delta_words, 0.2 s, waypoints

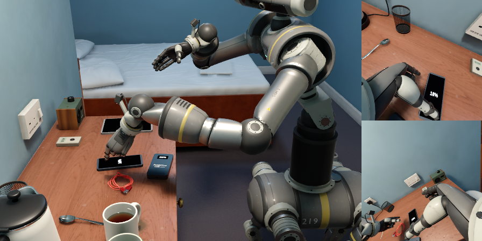R -57 366 1311, -34 38 -86, -88 21 43, 81, tips 13 -10 103, 18 89 104, 3 90 105, -11 90 102, -24 88 86. L -208 558 1058, -13 66 74, 62 -53 58, 61, tips 13 11 103, 13 -89 104, 5 -37 63, -9 -34 56, -18 -32 51. Camera 653, -1 41 91, 100 2 0

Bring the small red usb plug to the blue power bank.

R right 0 L right 8 down 20 near 32 tipnear 19 cw 9 tipright 4 close 1t500500500i501500500m500501500r500500500l500500500
